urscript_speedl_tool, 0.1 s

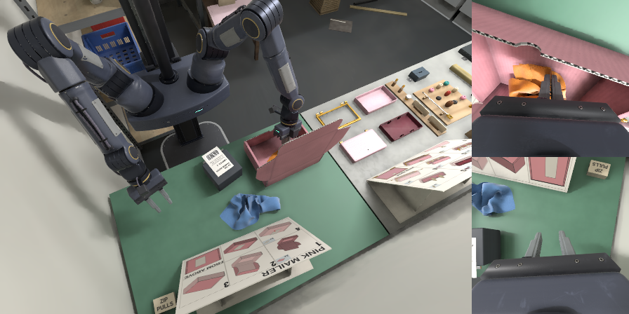R -272 796 224, 32 87 -38, -77 0 -64, 34. L 183 904 503, 0 93 -36, 81 21 55, 2. Base. Camera 1754, -3 89 45, 100 3 0

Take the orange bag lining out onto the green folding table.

speedl(in_tool([0.000, 0.000, 0.000, 0.00, 0.00, 0.00]), a=5) # right
rq_move(175) # right
speedl(in_tool([0.000, 0.000, 0.000, 0.00, 0.00, 0.00]), a=5) # left
rq_move(254) # left
set_base([0.000, 0.000, 0.00])
